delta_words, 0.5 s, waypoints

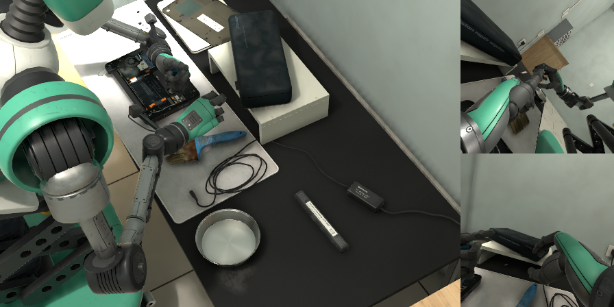R -125 1266 1111, 27 67 69, 73 -61 30, 32, tips 15 23 125, 24 70 125, 6 70 125, -10 40 66, -21 39 59. L -240 1280 1185, -25 -5 -97, -97 2 25, 0, tips 67 -94 80, 22 -42 60, 5 -41 60, -12 -35 47, -29 -43 56. Camera 1412, -5 79 61, 100 6 0

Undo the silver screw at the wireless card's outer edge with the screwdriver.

R right 0 close 1t500500499i500500500l500500500 L right 3 down 7 near 2 ccw 2t498499500i500497496m500497495r500498499l500499499
